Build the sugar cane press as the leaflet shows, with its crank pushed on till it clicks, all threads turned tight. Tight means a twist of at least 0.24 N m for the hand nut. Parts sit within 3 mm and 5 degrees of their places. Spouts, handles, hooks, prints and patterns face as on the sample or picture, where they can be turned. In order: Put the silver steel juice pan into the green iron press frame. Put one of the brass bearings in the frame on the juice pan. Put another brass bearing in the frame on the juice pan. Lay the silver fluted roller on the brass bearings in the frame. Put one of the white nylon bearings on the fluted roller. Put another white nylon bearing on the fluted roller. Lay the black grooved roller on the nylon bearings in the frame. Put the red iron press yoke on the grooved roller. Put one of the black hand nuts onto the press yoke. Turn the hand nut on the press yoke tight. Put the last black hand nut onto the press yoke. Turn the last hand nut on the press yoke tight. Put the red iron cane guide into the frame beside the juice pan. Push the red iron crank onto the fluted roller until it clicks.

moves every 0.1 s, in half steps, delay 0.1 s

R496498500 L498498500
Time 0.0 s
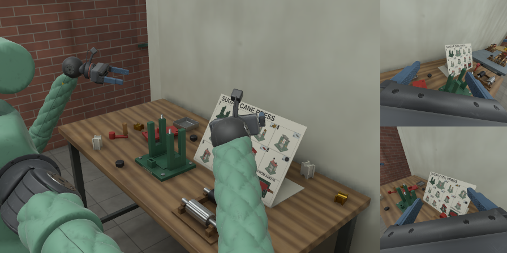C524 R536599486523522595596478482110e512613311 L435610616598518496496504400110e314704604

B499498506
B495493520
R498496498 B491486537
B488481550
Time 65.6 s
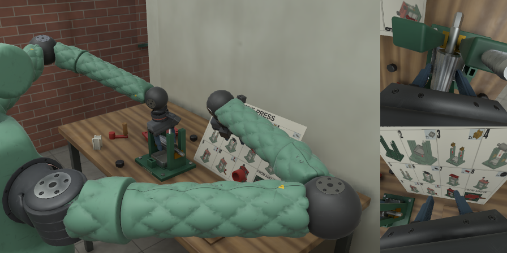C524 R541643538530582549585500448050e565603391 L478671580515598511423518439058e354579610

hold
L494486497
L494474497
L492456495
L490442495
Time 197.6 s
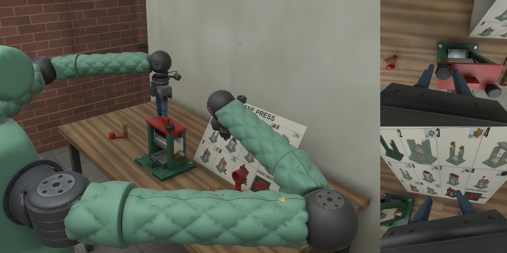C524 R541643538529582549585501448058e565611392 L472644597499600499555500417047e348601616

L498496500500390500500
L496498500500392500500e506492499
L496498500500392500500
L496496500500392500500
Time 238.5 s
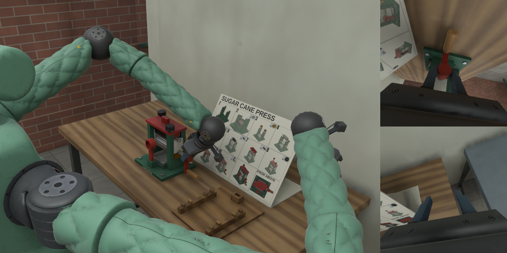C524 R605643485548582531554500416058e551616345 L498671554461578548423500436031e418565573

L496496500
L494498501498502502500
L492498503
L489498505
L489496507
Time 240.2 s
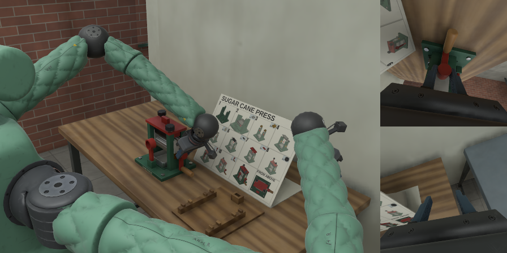C524 R605643484548582531554500416058e550616345 L493671560461579548422499437031e413564577

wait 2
L491496507
L489496511
L487496513
L484498514
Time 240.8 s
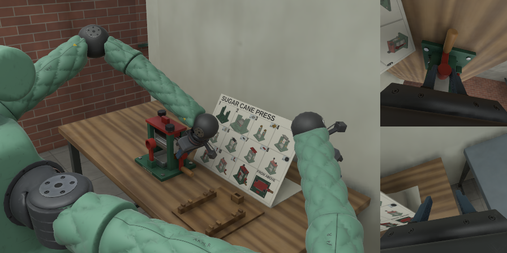C524 R605643484548582531554500416058e551616345 L493671560461579548422499437031e413564578

L484498518
L482498518
hold
hold
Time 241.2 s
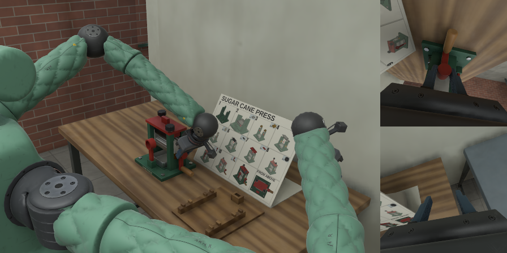C524 R605643484548582531554500416058e551616345 L493671560461579547422499438031e412564579

L487498511
L494498503
L498498498
L501498492
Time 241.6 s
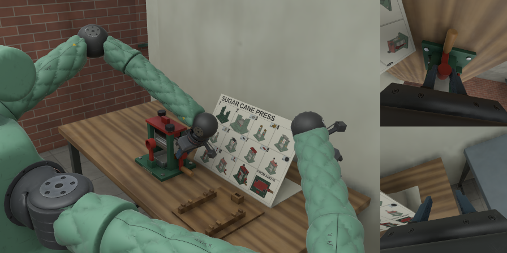C524 R605643485548582531555500416058e551616346 L493671560462579547422499438031e412564579

L501498492
hold
L501498494
hold
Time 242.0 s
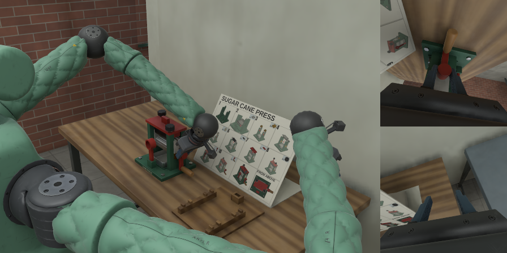C524 R604643485548582531555500416058e551616346 L493671560461579548422499437031e413564578

hold
L498496500500500500500
hold
hold
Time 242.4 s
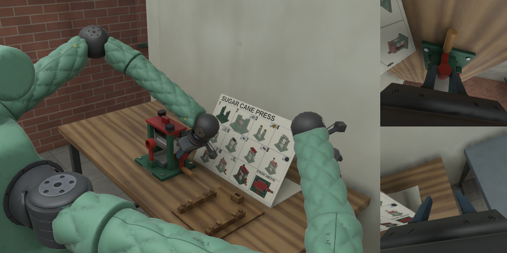C524 R605643484548582531554500416058e550616345 L494671560460579547422499437031e413564577

hold
L498496500
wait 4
L496496500500500500511
hold
hold
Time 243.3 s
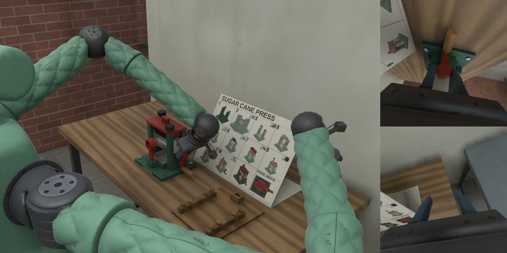C524 R605643485548582531554500416058e551616345 L494671560460579547422499437041e413564577

hold
L498498500
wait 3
L503490492
L508480485
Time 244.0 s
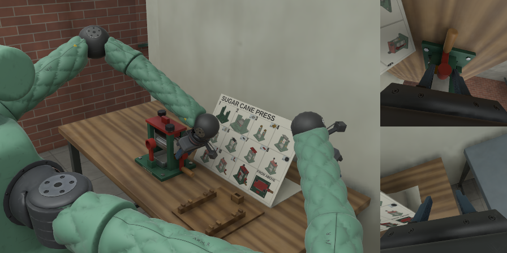C524 R605643485548582531554500416058e551616345 L494671560460579547422499437042e413564577

L514462479
L517446476
L519430474
L519422474
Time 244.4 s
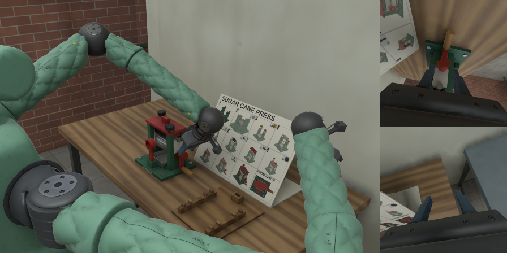C524 R605643484548582531554500416058e550616345 L498662555460579547422499437042e415561574

L517418476
L516412478e514470467
L512420481e511472469
L510426483e512464459
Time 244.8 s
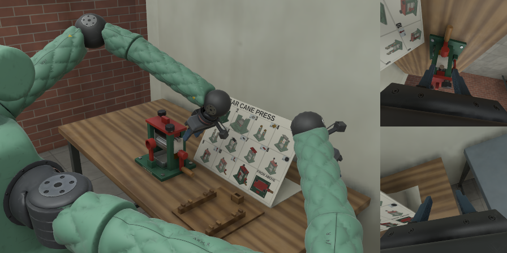C524 R605643485548582531554500416058e551616345 L502644550460579547422499437042e414553569

L507448489e515466457
L503466492e516476465
L500482498
hold
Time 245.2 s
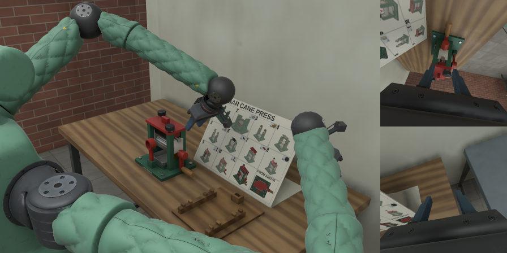C524 R605643484548582531554500416058e551616346 L504634547460579547422499437042e414544562

hold
hold
L496496498
hold
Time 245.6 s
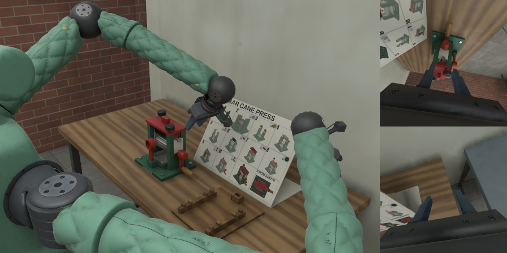C524 R605643485548582531554500416058e551616346 L504634547460579547422498437042e414543561

hold
hold
hold
hold
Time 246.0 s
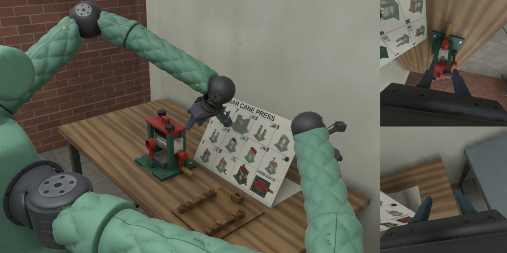C524 R605643484548582531554500416058e551616346 L504634547460579547422499437042e414543561

hold
hold
hold
hold
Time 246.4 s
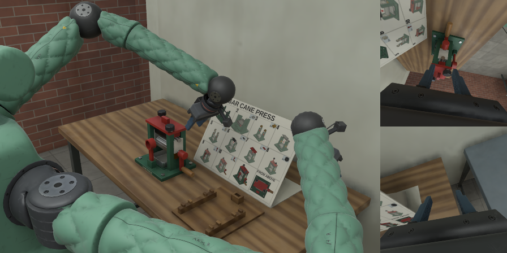C524 R605643485548582531554500416058e551616346 L504634547460579547422499437042e414543561

done
